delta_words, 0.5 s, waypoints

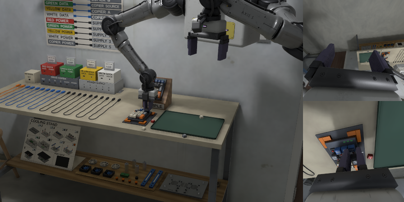R -12 743 1881, 1 100 0, 93 0 -37, 18. L 175 263 1125, 0 100 0, -79 0 62, 94. Base. Camera 800, 0 35 94, 100 -1 0

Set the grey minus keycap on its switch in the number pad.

R left 3 down 5 away 1 ccw 1 close 4 L right 0 B500500500
